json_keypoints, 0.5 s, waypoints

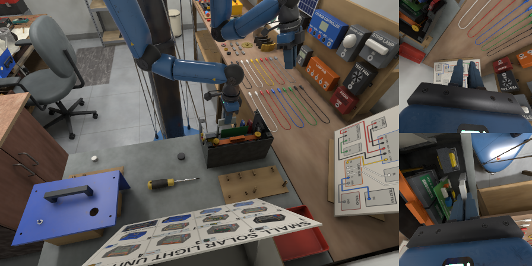R 395 38 110, 0 0 -100, -91 41 0, 9. L 455 282 317, 37 7 -93, -17 99 0, 16. Base. Camera 811 -401 726, -53 37 -76, 58 81 -1
{"right": {"points": [394.8, 37.9, 230.4, 408.2, 32.0, 110.4, 381.9, 43.8, 110.3]}, "left": {"points": [410.3, 273.7, 428.5, 451.9, 299.1, 317.4, 458.0, 264.1, 317.3]}, "base": [0.0, 0.0, 0.000]}

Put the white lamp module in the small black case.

{"right": {"points": [395.0, 37.4, 224.6, 403.5, 33.2, 104.6, 385.3, 41.5, 104.7]}, "left": {"points": [410.7, 274.0, 428.2, 452.2, 299.4, 317.1, 458.4, 264.3, 317.1]}, "base": [-0.1, -0.1, 0.000]}
